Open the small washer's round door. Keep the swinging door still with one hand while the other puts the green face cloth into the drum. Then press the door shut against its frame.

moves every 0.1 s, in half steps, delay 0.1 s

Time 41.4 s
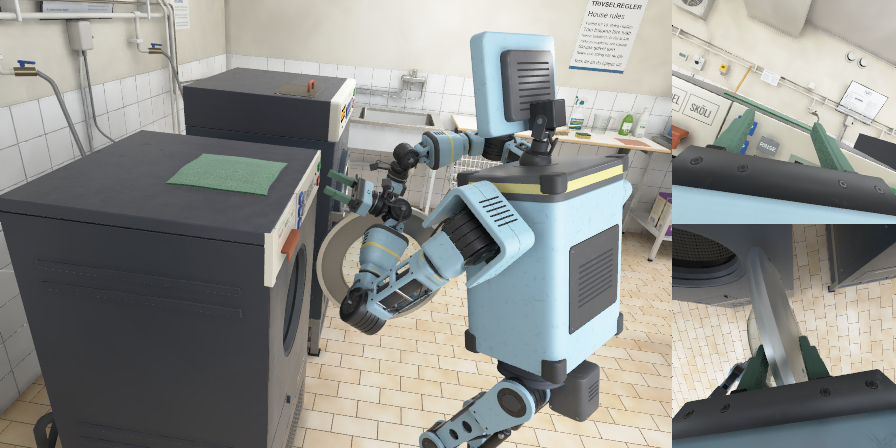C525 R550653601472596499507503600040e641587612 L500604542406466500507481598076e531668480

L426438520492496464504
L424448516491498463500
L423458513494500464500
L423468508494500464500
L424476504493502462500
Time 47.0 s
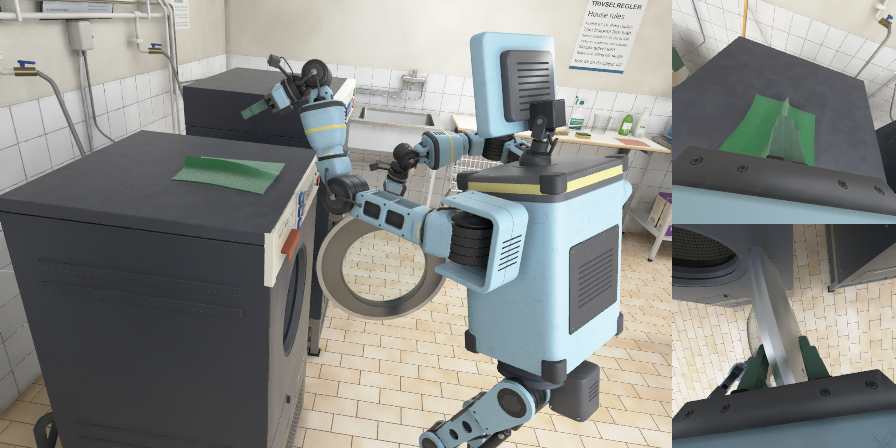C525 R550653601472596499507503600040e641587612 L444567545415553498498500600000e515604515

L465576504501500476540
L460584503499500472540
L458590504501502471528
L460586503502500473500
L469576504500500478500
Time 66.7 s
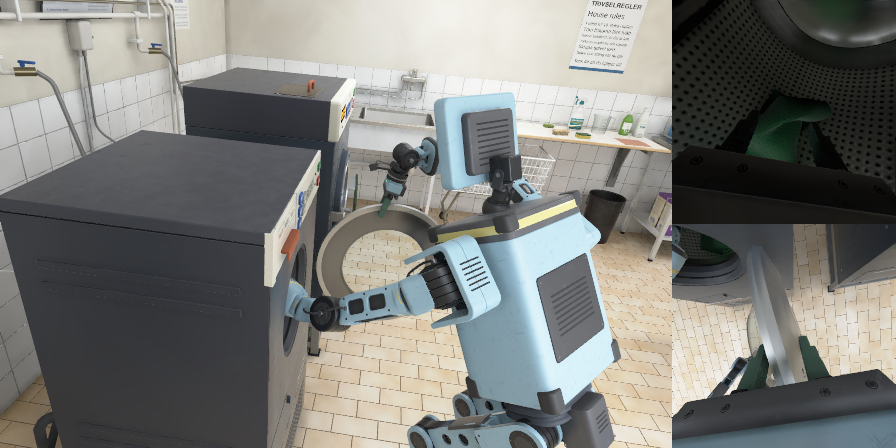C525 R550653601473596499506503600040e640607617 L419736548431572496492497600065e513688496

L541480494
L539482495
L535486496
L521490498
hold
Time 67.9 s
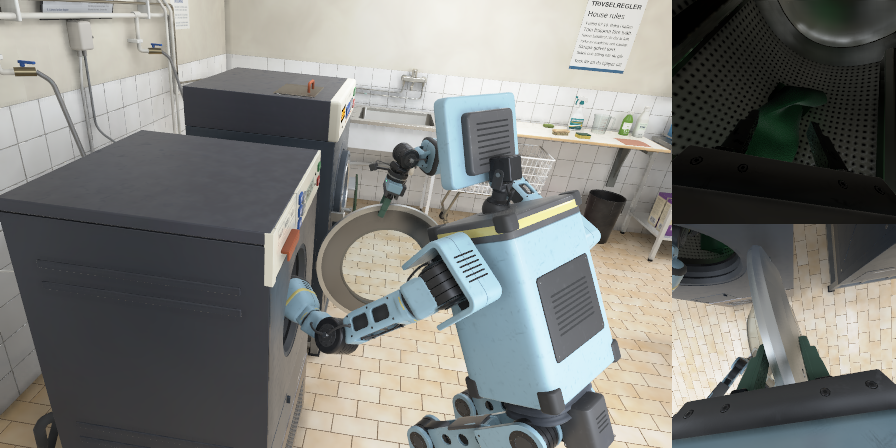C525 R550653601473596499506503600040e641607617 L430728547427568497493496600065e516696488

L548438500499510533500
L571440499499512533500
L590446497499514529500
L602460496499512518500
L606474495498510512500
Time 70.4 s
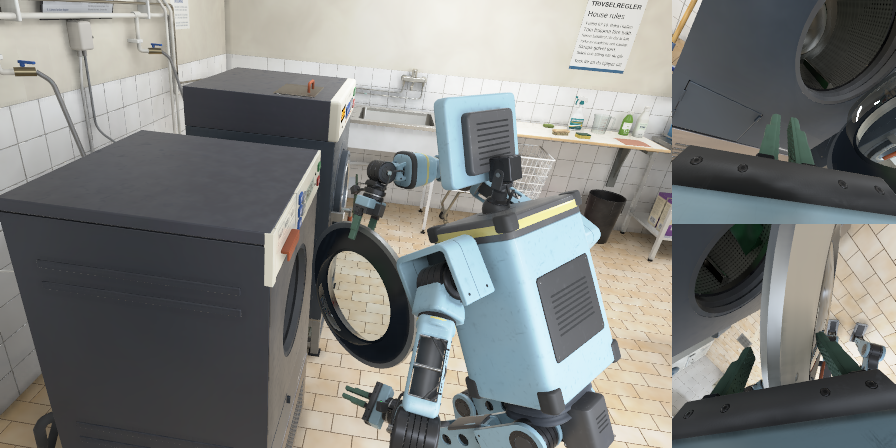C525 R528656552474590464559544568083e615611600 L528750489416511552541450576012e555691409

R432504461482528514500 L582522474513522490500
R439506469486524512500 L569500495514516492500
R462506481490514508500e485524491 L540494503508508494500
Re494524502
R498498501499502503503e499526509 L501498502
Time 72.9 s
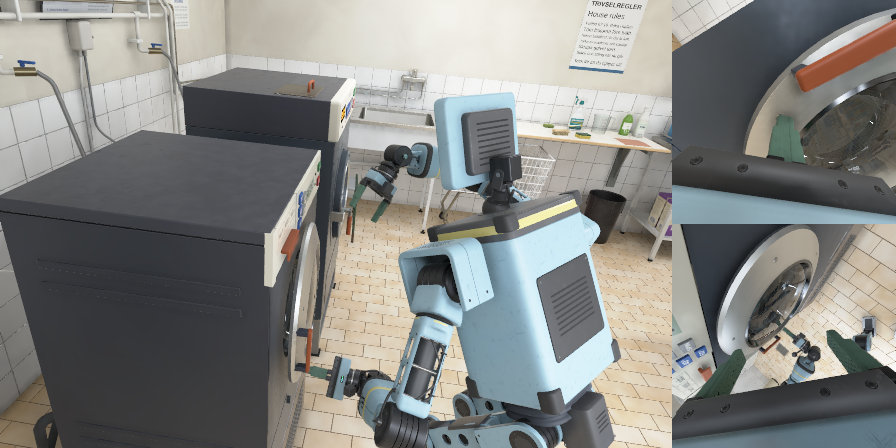C525 R533643575454579460566561543110e631618616 L492731493402491516517425563000e550698417

L468500502500494500500
L462500503500496500500
L462500503
hold
hold
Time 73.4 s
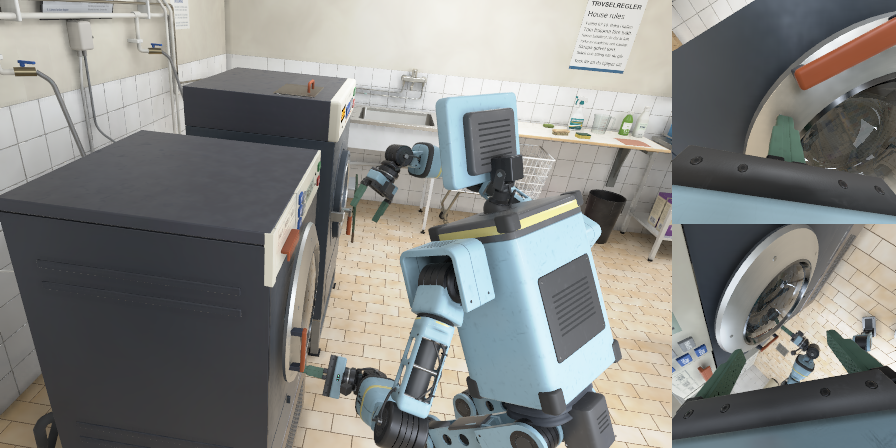C525 R533642575454579460566561543110e631618616 L490731493401491514516424563000e550699418

hold
hold
L477500503
R494502500
R492504501
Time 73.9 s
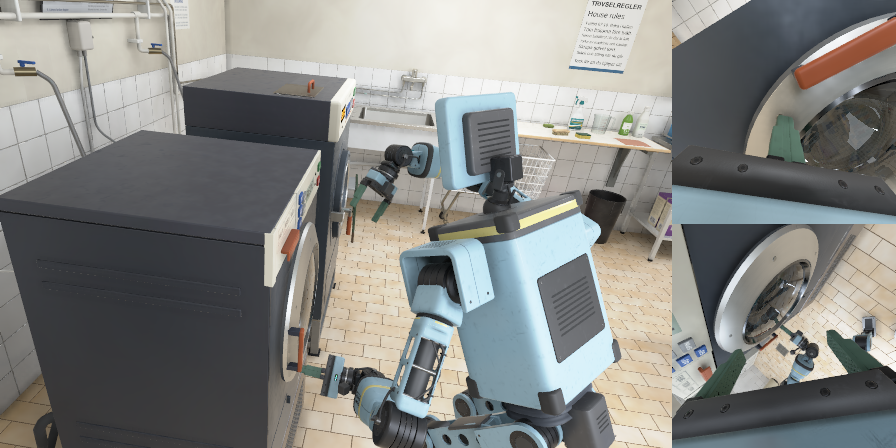C525 R533642575454579460566561543110e630618615 L489731493401491514516424563000e549699419

hold
hold
L487500501
L507500497
L535500490500498500538
L567500472e525490477
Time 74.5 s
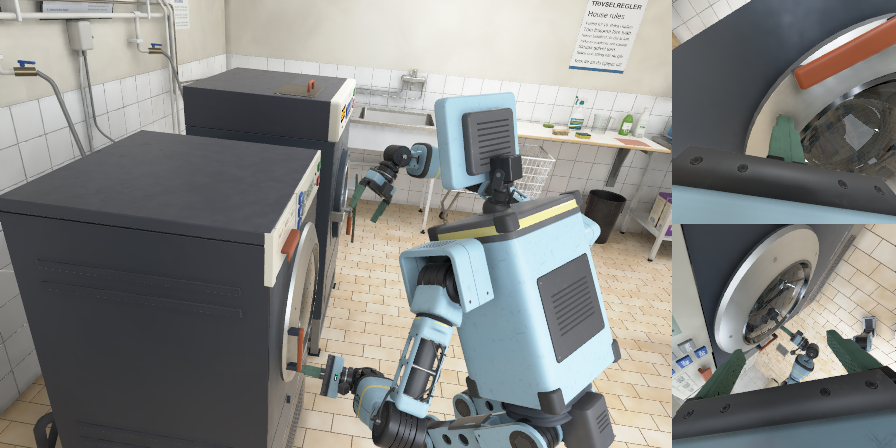C525 R532643575454579460567561543110e630618615 L490731493401491513516424563000e551699418

L579500454498500501540e527480465
Re502494499 L573500441498500501540e529470460
L565502436500500500540e527466461
L551502446500500500540
L536500461500500500540
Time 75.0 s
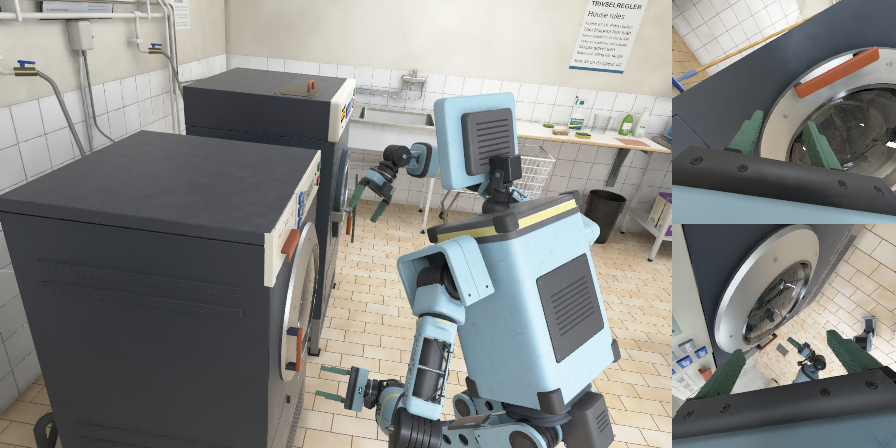C525 R532643575454579460566561543110e630617615 L507731481401491514516425564062e556693410

L518498480500498500533
L506500493
hold
hold
hold
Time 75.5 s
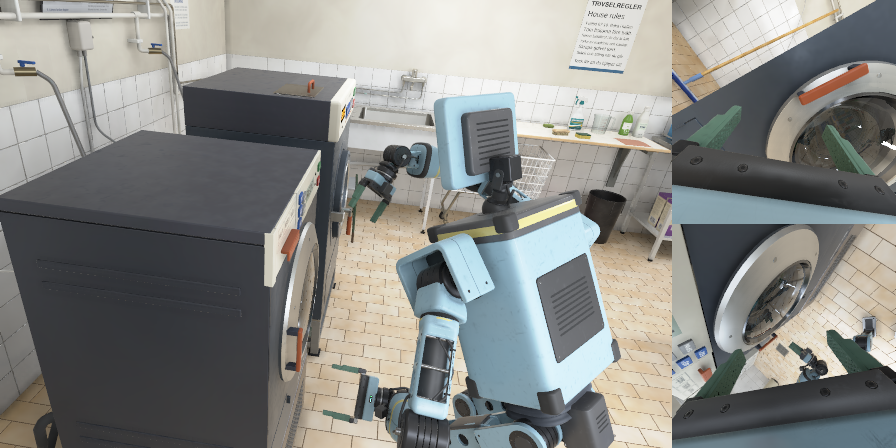C525 R532643575454579460567561543110e630617615 L512731475401491513515425564110e559690407

hold
hold
hold
hold
hold
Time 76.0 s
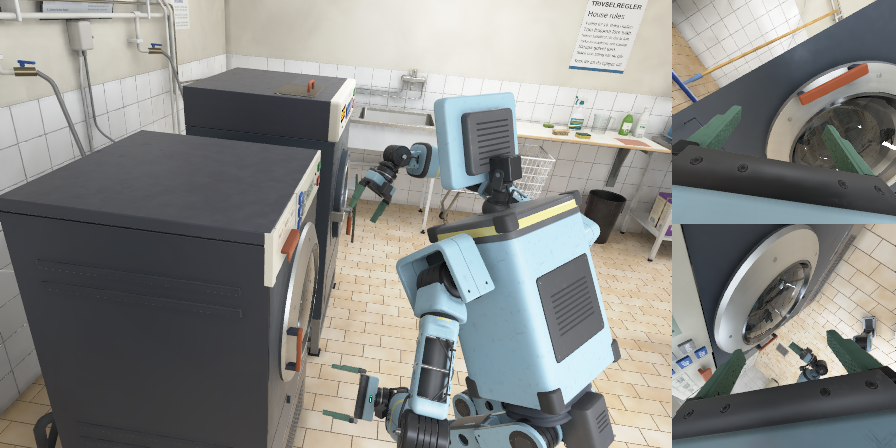C525 R532643575454579460567561543110e630617615 L512731475401491513515425564110e559690407

hold
hold
hold
hold
hold
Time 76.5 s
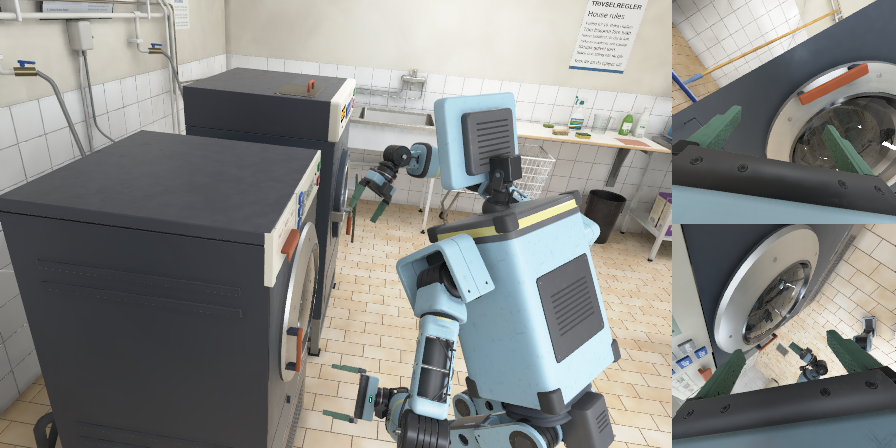C525 R532643575454579460567561543110e630617615 L512731475401491513515425564110e559690407

done
